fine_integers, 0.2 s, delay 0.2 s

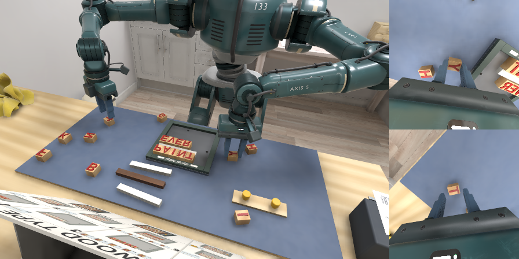R 398 -369 841, -1 -1 -100, 41 91 -1, 42. L 424 75 815, 0 0 -100, 24 -97 0, 29. Base. Camera 894 75 1248, -76 -20 -61, -29 96 5
39801,-36865,84141,-6531,-30686,197,4216,42403,7544,81499,31188,3757,-17,2930,0,0,0

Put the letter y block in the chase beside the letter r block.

39822,-36859,84171,-6531,-30687,197,4216,42437,7305,84382,31110,4299,-3,2332,-16,24,1
